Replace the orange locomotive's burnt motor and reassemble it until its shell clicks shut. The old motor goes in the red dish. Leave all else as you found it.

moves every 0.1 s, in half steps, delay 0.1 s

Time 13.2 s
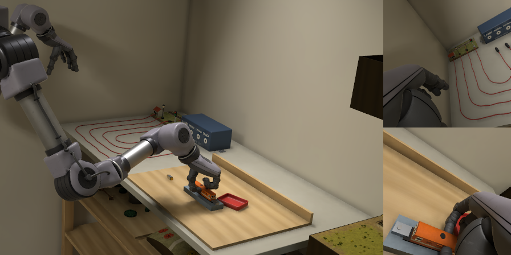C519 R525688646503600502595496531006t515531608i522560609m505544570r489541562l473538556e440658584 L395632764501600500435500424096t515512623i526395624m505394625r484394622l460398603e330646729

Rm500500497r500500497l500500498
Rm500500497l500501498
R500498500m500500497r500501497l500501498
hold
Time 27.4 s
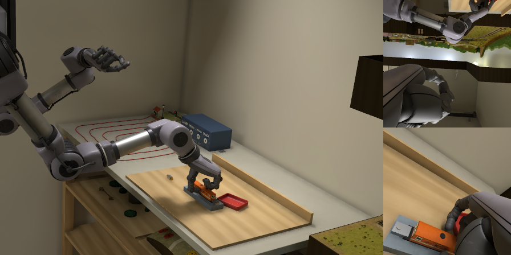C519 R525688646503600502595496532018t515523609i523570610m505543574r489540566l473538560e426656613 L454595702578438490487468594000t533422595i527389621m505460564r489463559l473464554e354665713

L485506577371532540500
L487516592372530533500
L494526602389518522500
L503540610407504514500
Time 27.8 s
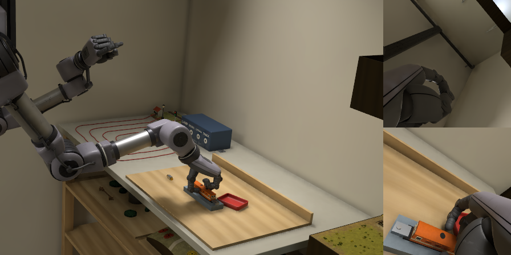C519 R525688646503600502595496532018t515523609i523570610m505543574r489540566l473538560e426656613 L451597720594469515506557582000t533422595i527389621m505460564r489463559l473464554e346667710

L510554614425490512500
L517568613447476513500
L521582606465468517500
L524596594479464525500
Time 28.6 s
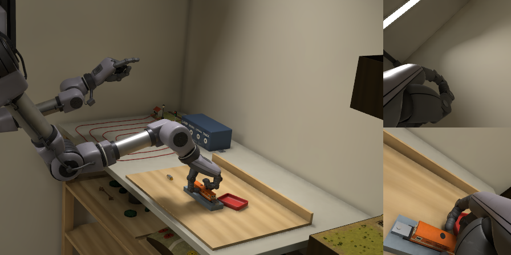C519 R525688646503600502595496532018t515523609i523570610m505543574r489540566l473538560e426657613 L458635765584518551466591523000t533422595i527389621m505460564r489463559l473464554e341667709

L527610506508496541500
L525606494510504539500
L521598481511512535500
L519592466514518532500
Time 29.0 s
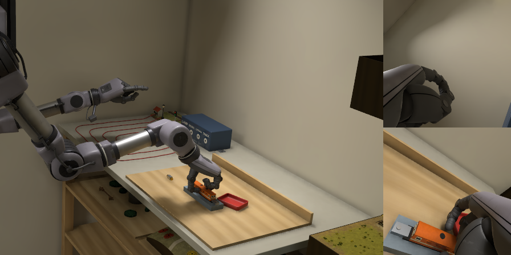C519 R525688646503600502595496532018t515523609i523570610m505543574r489540566l473538560e426656613 L463659765575537554442576529000t533422595i527389621m505460564r489463559l473464554e342667709

L519580454515524528500
L521570443513530521500
L531558430510538515500
L551542411503548511500
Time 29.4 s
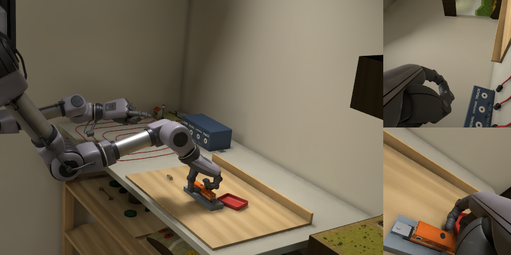C519 R525688646503600502595496532018t515523609i523570610m505543574r489540566l473538560e426656613 L468676753577546544436561548000t533422595i527389621m505460564r489463559l473464554e344667709

L579514402486550506500
L596486410469546507500
L598466425459538514500
L594456435457530522500
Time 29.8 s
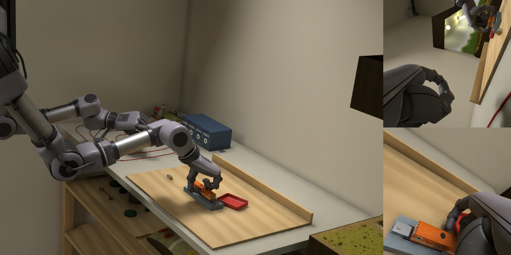C519 R525688646503600502595496532018t515523609i523570610m505543574r489540566l473538560e425656613 L483679735584552515451564559000t533422595i527389621m505460564r489463559l473464554e359666708

L586452438458524529500
L579446434460524534500
L570444434464522535500
L560440433467520535500
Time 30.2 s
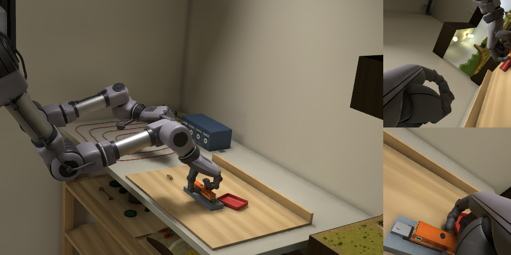C519 R525688646504600502595496532018t515523609i523570610m505543574r489540566l473538560e425656613 L503668717569568476447571547000t533422595i527389621m505460564r489463559l473464554e389655706

L552436431471518536500
L542438432477516536500
L535436431481516537500
L528440433486516539500
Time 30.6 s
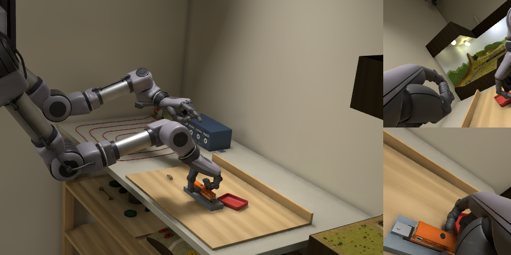C519 R525688646503600502595496532018t515523609i523570610m505543574r489540566l473538560e425656613 L512656703548575455436565541000t533422595i527389621m505460564r489463559l473464554e403645703

L521448432493514540500
L511466436504512537500
L501490443515512531500
L495516459523512519500
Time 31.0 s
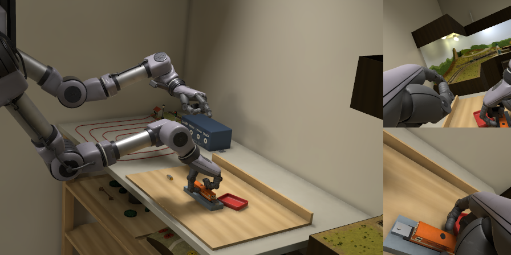C519 R525688646503600502595496532018t515523609i523570610m505543574r489540566l473538560e425656613 L516646688519582447424547545000t533422595i527389621m505460564r489463559l473464554e416631697

L489538473527512509500
L485550486528512505500
L484556493528512499500
L486554498527512495500
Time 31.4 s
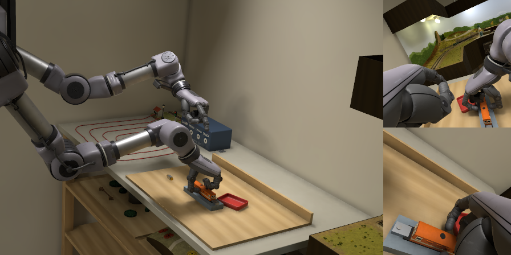C519 R525688646503600502595496532018t515523609i523570610m505543574r489540566l473538560e426656613 L513654682506593464426528561000t533422595i527389621m505460564r489463559l473464554e419628689

L486552500524512495500
L486544503520510497500
L489534503517508497500
L490530502516508498500
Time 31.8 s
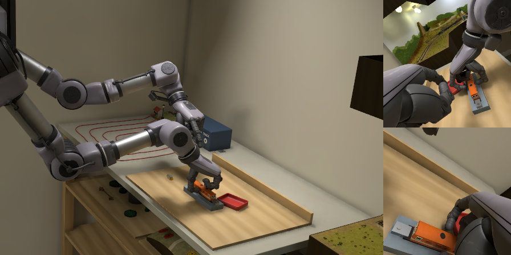C519 R525688646503600502595496532018t515523609i523570610m505543574r489540566l473538560e426656613 L510664683507597478431520570000t533422595i527389621m505460564r489463559l473464554e417631686

L492524503513506498500
L493518502508506500500
L494512500506504500500
hold
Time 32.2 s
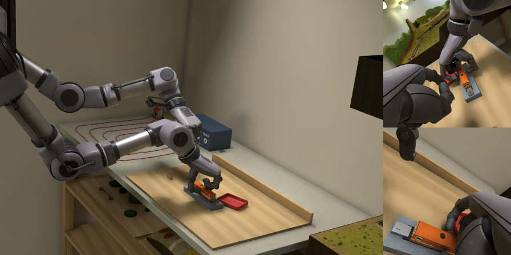C519 R525688646503600502595496532018t515523609i523570610m505543574r489540566l473538560e426656613 L508670683507599487435514575000t533422595i527389621m505460564r489463559l473464554e416633683

hold
hold
R501500499 L500520500
Rt501501500i500498500 L500544500
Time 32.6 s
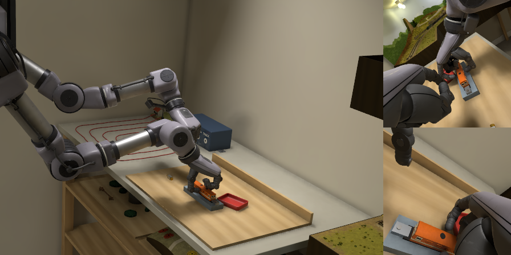C519 R525688646503600502595496532018t515523609i523570610m505543574r489540566l473538560e426656613 L508671683507599488436514575000t533422595i527389621m505460564r489463559l473464554e416633683

R500500497t501505500i500495500 L500560500
L501564501500500497500
Rt500503500i500495500 L501568501
Rt500502500i500495500 L500566500
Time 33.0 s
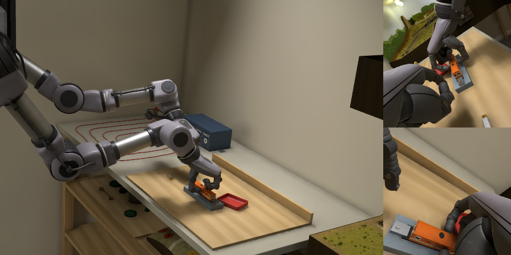C519 R525688646503600502595496532012t516527609i523565610m505543574r489540566l473538560e426656613 L508684683508599488436514575000t533422595i527389621m505460564r489463559l473464554e415634685

Ri500495500 L501546501
Rt500502500i500495500 L500530500
Rt500503500i500499500 L500524500
Rt500503498i500496498 L500522500
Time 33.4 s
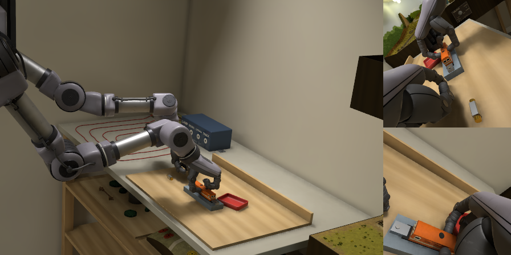C519 R525688646503600502595496532008t516529609i522560610m505543574r489540566l473538560e426656613 L508693683508599488436514575000t533422595i527389621m505460564r489463559l473464554e416632687

Rt501511494i499488493m500500498r500500498l500500498 L501518501
Rt502519490i498481487m500500497r500500497 L499520501
R500498500t503521489i498480486m500500497r500500497l500500497
R500496500t503523489i498479486m500500497r500500497 Li500503502
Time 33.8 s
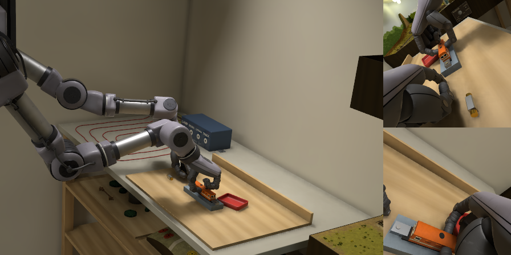C519 R525688646503600502595496532006t515530608i522559609m505544572r489540563l473538558e426656613 L509696684509599487436516575000t533422595i527385619m505460564r489463559l473464554e417631688

R500492500m500500497r500500497l500500498
R501492499m500500497r500500497l500500498 Li499505502
R501490499t504523487i499478484m500500497r500501497l500500498 Li499507503
R501488499 Li499508503
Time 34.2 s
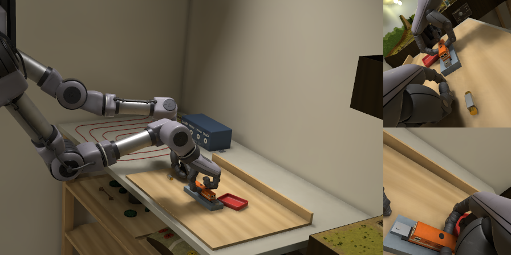C519 R525688646503600502595496532006t515531609i522559610m505544568r489540560l473538555e426656613 L509696684510599486436517575000t533422595i527385619m505460564r489463559l473464554e417631689

R501486499m500500497r500501498l500501498
R499494499 Li499508504
R497496500m500500497r500501498l500501498
Li499509504
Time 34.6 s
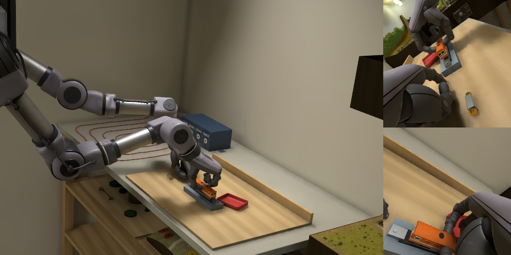C519 R526686646504600502595496532006t515531609i522559611m505544565r488542557l473539553e426656613 L509696684510599486436517575000t533422595i527386619m505460564r489463559l473464554e417631689

R499498499
Rm500501499l500501499
Li499510504
hold
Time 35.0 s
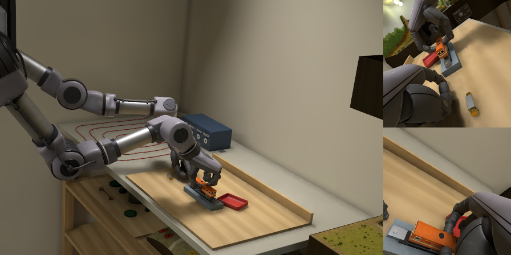C519 R525685646503600502595496532006t515531609i522559611m505545562r488542556l472540551e426656613 L509696684510598486437518575000t533422595i527387621m505460564r489463559l473464554e417631689

Li499510504
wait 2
R497502500 Li499510503
hold
Li499511503
Li499513504
Li499514504
R500496500 L494502500
R499486499 L494480500
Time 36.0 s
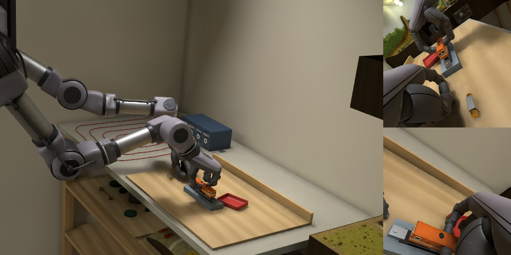C519 R525685646503600502595496532006t515531609i522559611m505545562r488542556l472540551e426656613 L509696683510598486436518575000t533422595i527388620m505460564r489463559l473464554e417631688

R497478500 L493452502i499512503
R499476501 L493426504504496504500i500504501
R501482501 L486428515503488503500i501493498
L473446529502478504500i501489497
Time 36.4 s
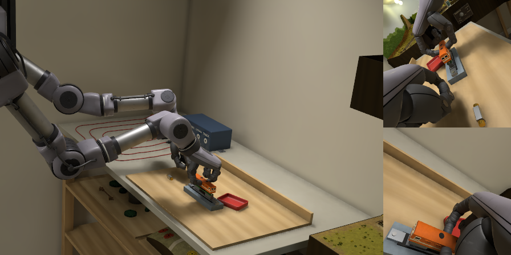C519 R525681646503600502595496532006t515531609i522559611m505545562r488542556l472540551e427656614 L508686684508599488435514575000t533422595i525401624m505460564r489463559l473464554e415635685

L457464542502470504500
L456476544502468504500
L470490529502478504500i500498500
L488498513
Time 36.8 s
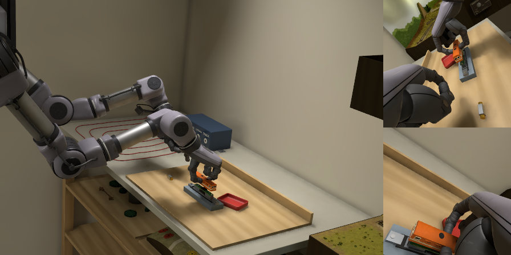C519 R525680646503600502595496532006t515531609i522559611m505545562r488542556l472540551e427655614 L500677692508599491421512560000t533422595i526391621m505460564r489463559l473464554e407644681

L500500503500498500500
hold
L500500500
R501500496
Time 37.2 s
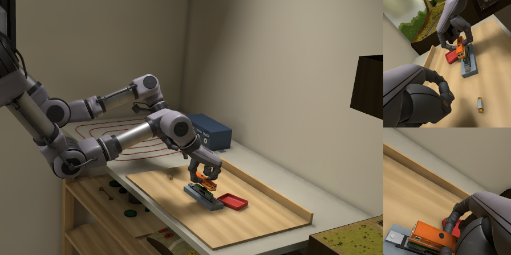C519 R525680646503600502595496532006t515531609i522559611m505545562r488542556l472540551e427655614 L499676693508599491419512557000t533422595i526390621m505460564r489463559l473464554e406646680

R504500490500502500500 B499501503
R507500481 B498503506
R508500474500504500500 B498505509
R512500467500504500500 B497506511
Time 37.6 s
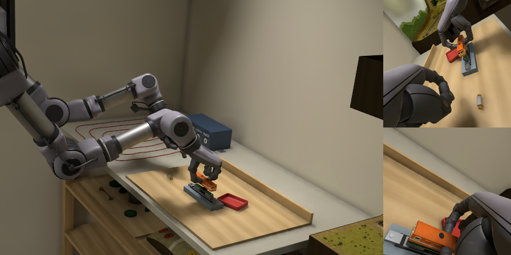C519 R525680645503600502595496532006t515531609i522559611m505545562r488542556l472540551e427656614 L497676695508599491418512556000t533422595i526390621m505460564r489463559l473464554e405646681

R516500460500506500500 B496507513
R517500450500506500500 B496507516
R518500446500506500500 B495508518
R521500440500508500500 B494510520
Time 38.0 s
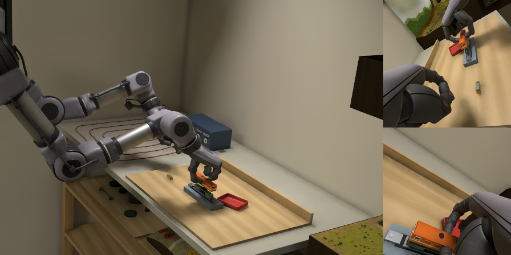C519 R526680645503600502595496532006t515531609i522559611m505545562r488542556l472540551e428657612 L490676705509599492415512552000t533422595i526390621m505460564r489463559l473464554e398646686

R521502437500510500500 B494511521
R524500434501510499500 B494511522
R525498433501508499500 B494511522
R522500433500508500500 B494511522
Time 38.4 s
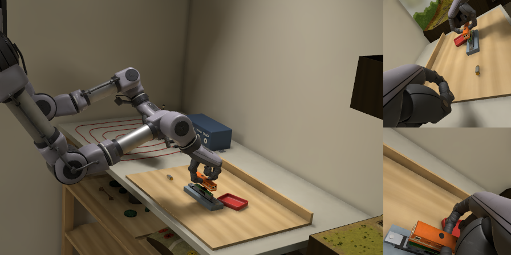C519 R525680646504600502595496532006t515531609i522559611m505545562r488542556l472540551e429658609 L481676717509599492412512546000t533422595i526390621m505460564r489463559l473464554e390646692

R524500431500508500500 B494511523
R525500433500508500500t504522488i498477482r500501500 B494511523
R522500439500508500500 B494510521
R520500441500508500500 B494509519
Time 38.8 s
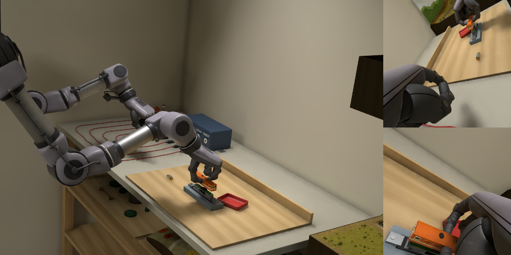C519 R525680646503600502595496532006t515531609i522559610m505545562r488543556l472540551e430658606 L470676728510599493409512540000t533422595i526390621m505460564r489463559l473464554e381646697

R518500446500508500500 B495509518
R518498451500508500500 B496508516
R514498461500506500500 B497507514
R513500466 B497505511
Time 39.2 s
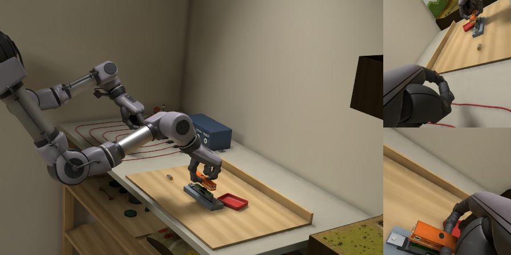C519 R525680647503600503595496532006t515531609i522559610m505545562r488543556l472540551e431657604 L462676735510599493407512536000t533422595i526390621m505460564r489463559l473464554e376646700

R509502473499502499500 B497504509
R507502481 B498503506
R503500491500502500500
hold
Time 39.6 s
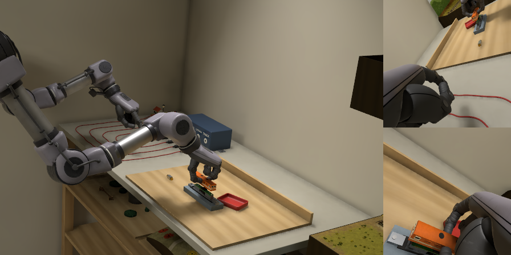C519 R525681647504600502595496532006t515531609i522559610m505545562r488543556l472540551e431656602 L458676739510599494407512534000t533422595i526390621m505460564r489463559l473464554e372646702

hold
hold
R496500499
R481500488
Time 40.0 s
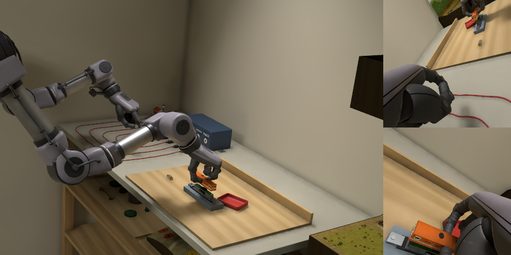C519 R525680646504600502595496532006t515531609i522559610m505545562r488543556l472540551e431656602 L458676739510599494407512534000t533422595i526390621m505460564r489463559l473464554e372646702

R463500476
R439500459
R425502451499500499500
R432516455
